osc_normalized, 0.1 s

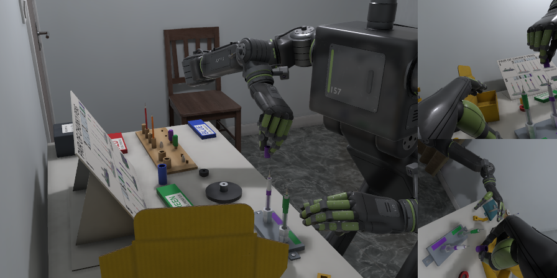R 377 9 204, 33 6 -94, -6 100 4, 2, tips 15 34 125, 16 58 126, 6 44 66, -10 41 60, -21 40 55. L 397 201 121, 42 -67 -61, -74 14 -66, 96, tips 15 12 123, 21 -106 124, 4 -106 125, -13 -107 122, -28 -104 102. Base. Camera 967 656 600, -51 -76 -40, -83 56 -1

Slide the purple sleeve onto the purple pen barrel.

[0.001, 0.011, -0.054, 0.010, 0.005, 0.009, 1.00, 0.000, 0.000, 0.000, 0.000, 0.000, 0.000, 0.000, 0.000, 0.000, 0.000, 0.000, 0.000, 0.000, 0.000, 0.000, 0.000, 0.000, 0.000, 0.000, 0.000, 0.000, -1.00, 0.000, 0.000, 0.000, 0.000, 0.000, 0.000, 0.000, 0.000, 0.000, 0.000, 0.000, 0.000, 0.000, 0.000, 0.000, 0.000, 0.000, 0.000]
